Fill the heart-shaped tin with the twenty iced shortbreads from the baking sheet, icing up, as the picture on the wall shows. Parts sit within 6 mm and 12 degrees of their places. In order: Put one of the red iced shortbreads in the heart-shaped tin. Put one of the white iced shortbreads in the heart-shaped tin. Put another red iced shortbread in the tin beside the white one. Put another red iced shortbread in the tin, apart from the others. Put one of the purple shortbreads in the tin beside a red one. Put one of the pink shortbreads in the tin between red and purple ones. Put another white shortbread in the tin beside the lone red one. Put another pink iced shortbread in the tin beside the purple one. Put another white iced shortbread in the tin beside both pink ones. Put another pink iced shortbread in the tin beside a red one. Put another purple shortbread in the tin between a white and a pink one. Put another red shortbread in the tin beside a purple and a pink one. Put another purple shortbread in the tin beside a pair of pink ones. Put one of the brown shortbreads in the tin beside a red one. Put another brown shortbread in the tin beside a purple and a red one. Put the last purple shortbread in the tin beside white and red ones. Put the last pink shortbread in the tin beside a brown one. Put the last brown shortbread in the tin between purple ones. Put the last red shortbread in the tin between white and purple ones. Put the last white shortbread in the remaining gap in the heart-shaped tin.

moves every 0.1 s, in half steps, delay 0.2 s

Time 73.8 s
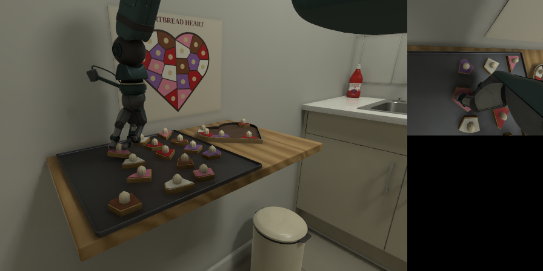C518 R452553388489580441514560579000t547536621i520545619m505540564e497420369

R527472515499486498500
R545480528500476500500
R565488538500464500500
R581494548500456500500
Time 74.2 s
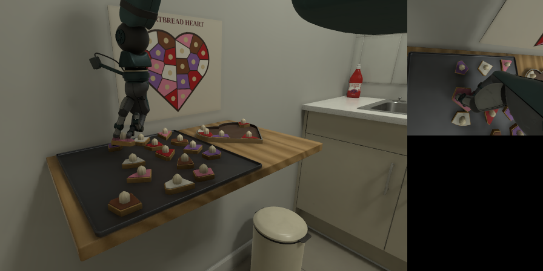C518 R456546390494580440509560579000t547535621i520545619m505540564e500414369

R593498554500450500500
R597498556500446500500
R598500553499446498500
R596500554499446498500
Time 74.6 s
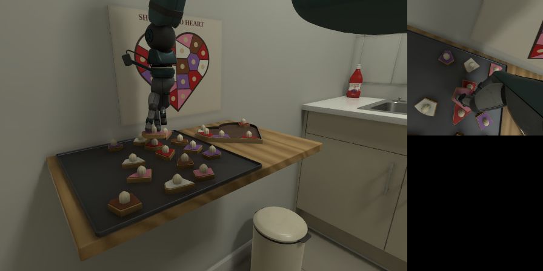C518 R474545400514580442482560578000t547535621i520545619m505540564e508410377

R596500554500446500500
R596500554500448500500
R596500552500446500500
R598500550500446500500
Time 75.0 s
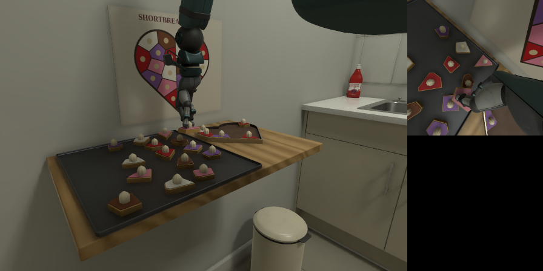C518 R493545411533580449456560567000t547535621i520545619m505540564e519409386

R595500550500448500500
R585502547500452500500
R572504540500460500500
R551510526500472500500
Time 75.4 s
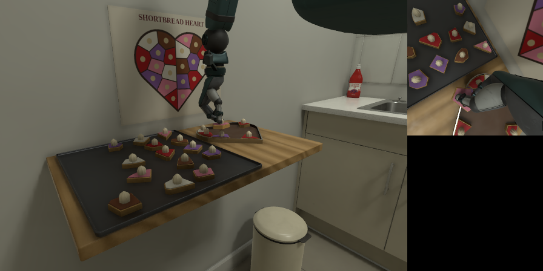C518 R517545424551580468432560543000t547535621i520545619m505540564e530408393

R532516515500482500500
hold
R504504502
hold
